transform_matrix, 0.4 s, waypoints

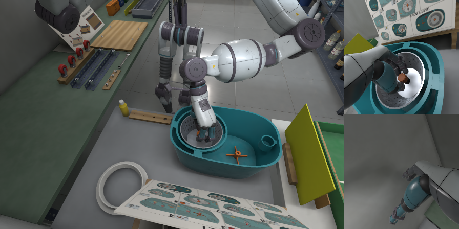R 726 -32 779, 68 60 -43, 70 -71 11, 119, tips 21 -14 152, 30 130 154, 6 130 155. L 567 326 138, 0 1 -100, -65 -76 -1, 24, tips 12 -36 153, 42 -75 154, 14 -85 155. Camera 973 385 749, -57 -26 -78, -38 92 -2
right matrix: 0.240 0.696 0.677 0.726 0.376 -0.709 0.597 -0.032 0.895 0.111 -0.432 0.779; gripper: 0.119; thumb: 0.021 -0.014 0.152; index: 0.030 0.130 0.154; middle: 0.006 0.130 0.155
left matrix: 0.763 -0.647 -0.004 0.567 -0.647 -0.763 0.012 0.326 -0.011 -0.007 -1.000 0.138; gripper: 0.024; thumb: 0.012 -0.036 0.153; index: 0.042 -0.075 0.154; middle: 0.014 -0.085 0.155

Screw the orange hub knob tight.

right matrix: 0.240 0.696 0.677 0.727 0.375 -0.709 0.597 -0.032 0.895 0.111 -0.432 0.779
left matrix: 0.763 -0.647 -0.003 0.568 -0.647 -0.763 0.012 0.326 -0.010 -0.007 -1.000 0.139; gripper: 0.022; thumb: 0.031 -0.038 0.152; index: 0.026 -0.083 0.154; middle: 0.001 -0.073 0.154
